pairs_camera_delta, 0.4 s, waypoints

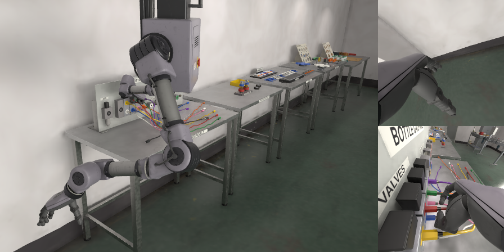R -351 -151 2079, -29 71 64, 85 -10 51, 7, tips 16 31 108, 22 62 109, 5 44 71, -11 41 63, -27 38 58. L -434 325 1079, -2 93 36, 99 7 -12, 96, tips 15 12 123, 26 -105 124, 5 -106 125, -16 -106 122, -40 -102 103. Base. Camera 764, 2 -93 -36

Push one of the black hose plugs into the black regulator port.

R: position x=+21 y=-17 z=-37 rotation rx=+0.4 ry=-4.8 rz=-2.5 grip=+4 thumb thumb_x=+0 thumb_y=-2 thumb_z=+0 index index_x=+0 index_y=+3 index_z=+0 middle middle_x=+0 middle_y=+0 middle_z=+4 ring ring_x=+0 ring_y=-1 ring_z=+3 little little_x=+0 little_y=+0 little_z=+2 | L: position x=+0 y=+0 z=+0 | base forward=+0 left=+0 turn_left=+0.0
